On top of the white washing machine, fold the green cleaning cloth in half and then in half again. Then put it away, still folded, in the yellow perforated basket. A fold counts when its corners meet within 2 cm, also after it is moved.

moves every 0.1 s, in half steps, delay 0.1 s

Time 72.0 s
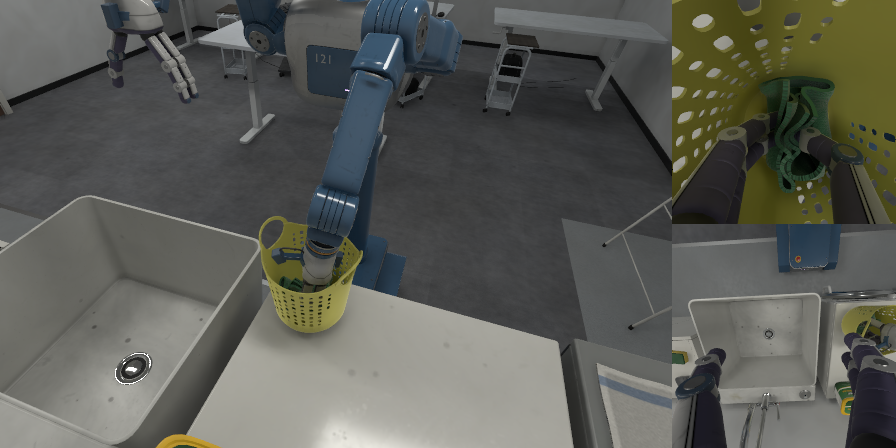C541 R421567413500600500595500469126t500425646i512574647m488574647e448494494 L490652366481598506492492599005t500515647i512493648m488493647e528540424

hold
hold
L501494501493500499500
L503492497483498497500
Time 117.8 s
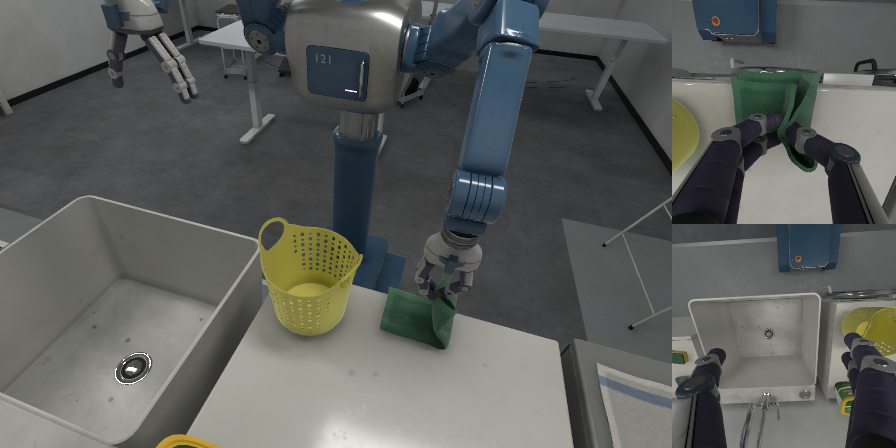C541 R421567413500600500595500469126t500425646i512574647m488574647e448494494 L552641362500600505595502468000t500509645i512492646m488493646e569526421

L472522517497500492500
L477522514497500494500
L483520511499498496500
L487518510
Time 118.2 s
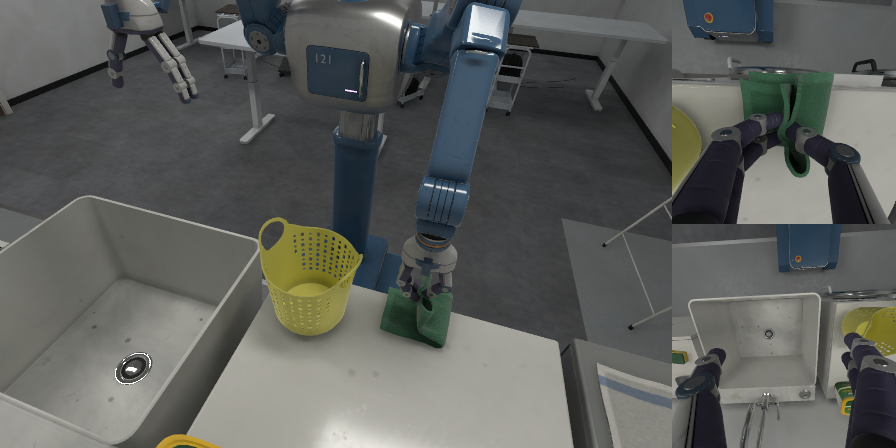C541 R421567413500600500595500469126t500425646i512574647m488574647e448494494 L546646364505600504595496468000t500510645i512492646m488493646e560527421

L489516508499500499500
L493512507
L497506506499500499500
hold
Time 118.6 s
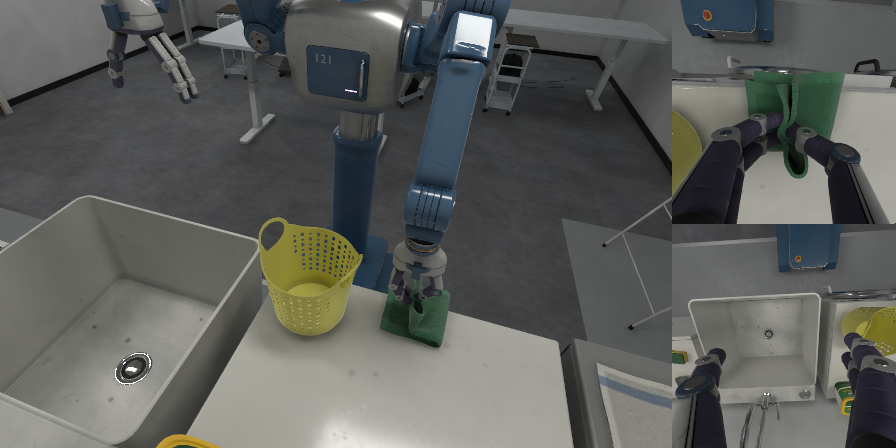C541 R421567413500600500595500469126t500425646i512574647m488574647e448494494 L543650365507600503595495468000t500510645i512492646m488493646e556529420

hold
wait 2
L497500506
L489502508
L483504508
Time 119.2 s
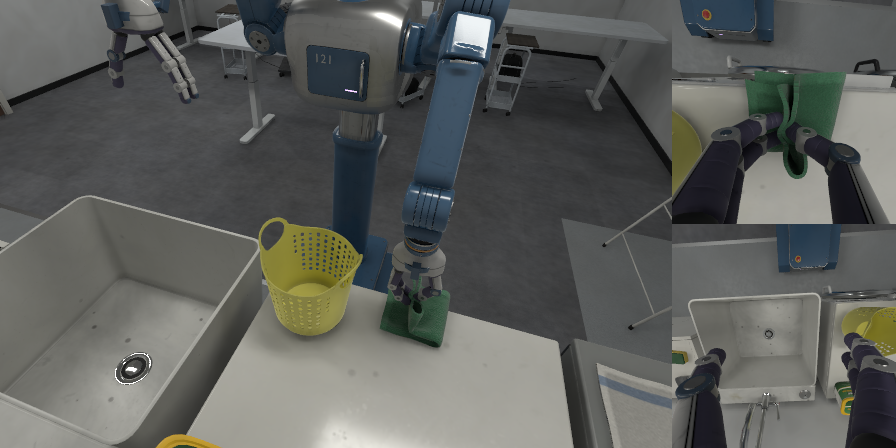C541 R421567413500600500595500469126t500425646i512574647m488574647e448494494 L543650365507600503595494469000t500510645i512492646m488493646e555529420

L483506508
L486508508499500499500
L490510507
L493512507499500499500
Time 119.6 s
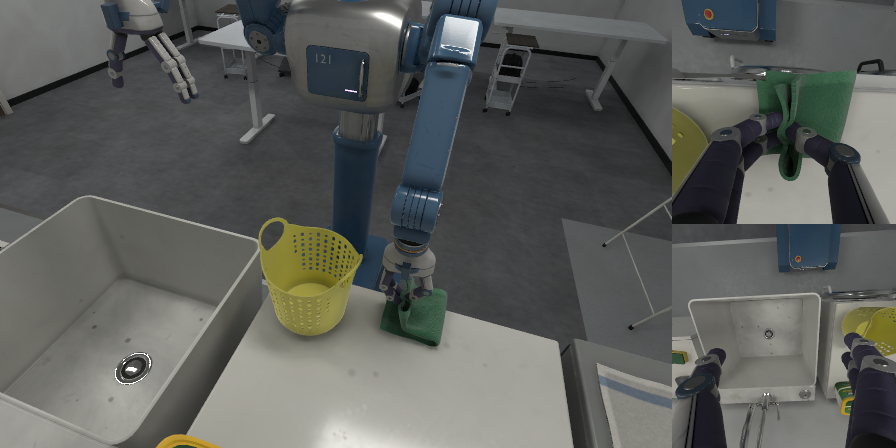C541 R421567413500600500595500469126t500425646i512574647m488574647e448494494 L539652366507600503595494469000t500510645i512492646m488493646e551530420

L497510506
L500506506
hold
hold
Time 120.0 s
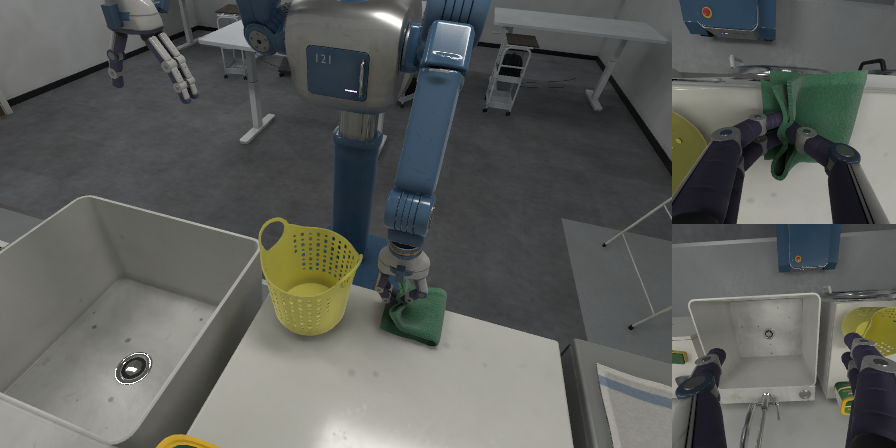C541 R421567413500600500595500469126t500425646i512574647m488574647e448494494 L537654367508600503595493469000t500510645i512492646m488493646e549532420

hold
L497498503499500499500
L494500503
hold
hold
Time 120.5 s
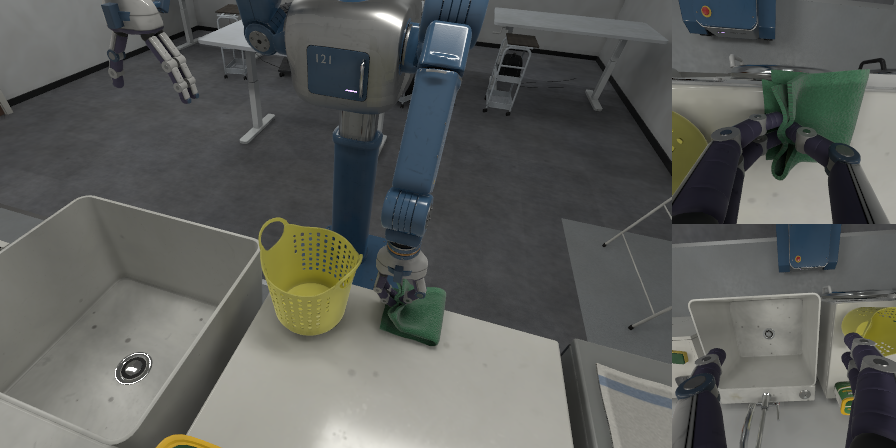C541 R421567413500600500595500469126t500425646i512574647m488574647e448494494 L537654367509600502595493468000t500510645i512492646m488493646e548532420

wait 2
Lt500494497i500505498m500504498
Lt500501499i500498500m500497500
Lt500513501i500486501m500485501
Lt500520501i500479501m500479501
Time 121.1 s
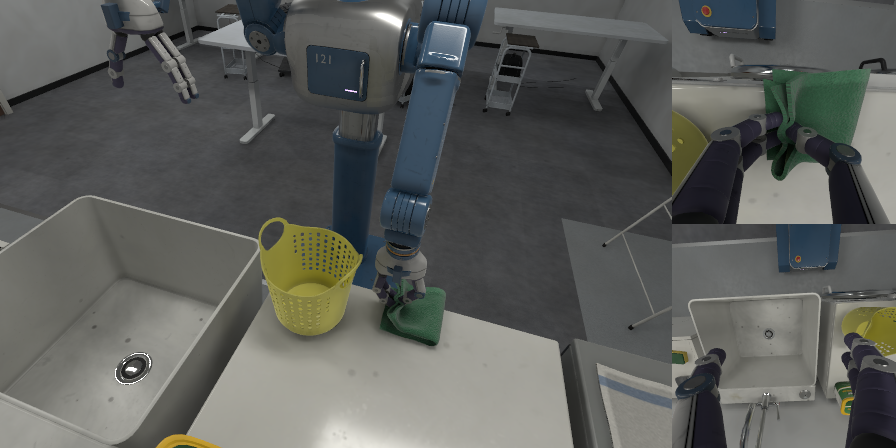C541 R421567413500600500595500469126t500425646i512574647m488574647e448494494 L536654367509600502595493469003t500511644i512491646m488491646e548532420

Lt500518501i500481500m500481501
Li500489500
Lm500495500
hold
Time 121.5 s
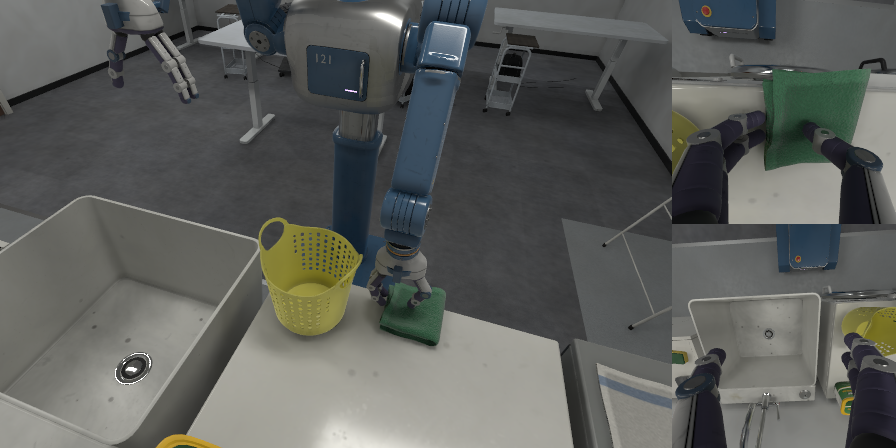C541 R421567413500600500595500469126t500425646i512574647m488574647e448494494 L536654367508600502595493468042t500530646i512471647m488471647e548532420

hold
L499498504
L494498506
L493498507
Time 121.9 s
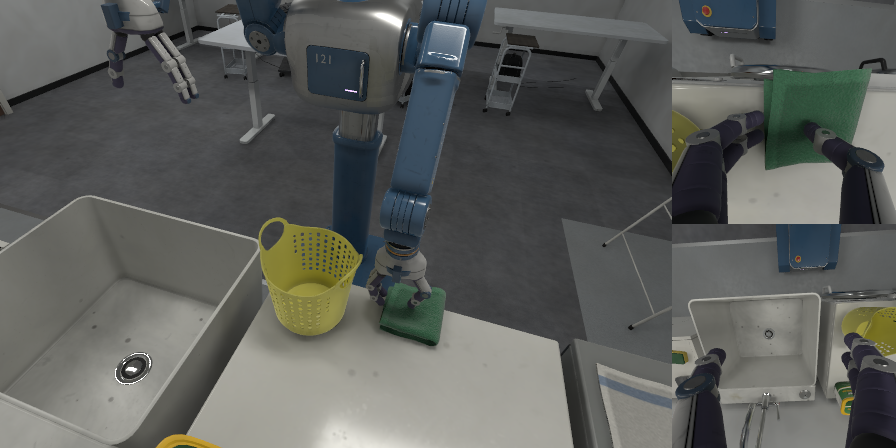C541 R421567413500600500595500469126t500425646i512574647m488574647e448494494 L536654367509600502595493468043t500531646i512470647m488470647e548532420

L493498507
L494496506
L494496506
hold
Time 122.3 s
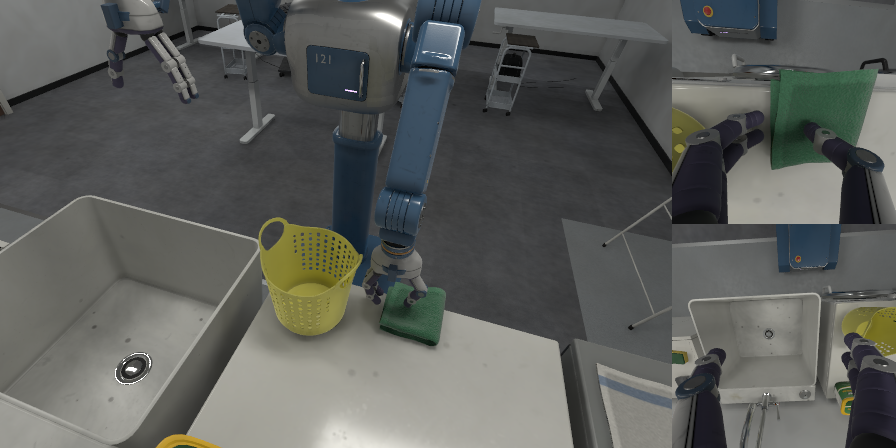C541 R421567413500600500595500469126t500425646i512574647m488574647e448494494 L534654367509600502595492469043t500531646i512470647m488470647e546532420

L499498504
L499494504
L501490504
L504484504
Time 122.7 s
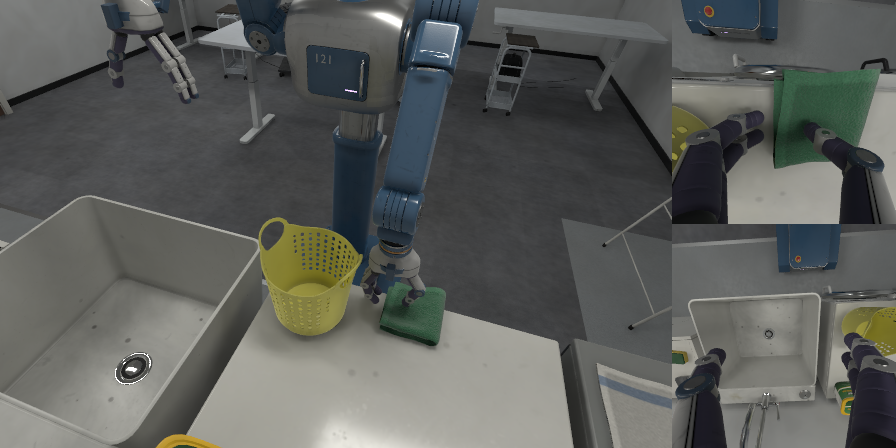C541 R421567412500600500595500469126t500425646i512574647m488574647e448494494 L533654367509600502595493469043t500531646i512470647m488470647e546532421

L504478504
L506472503
L507470501
L507480501
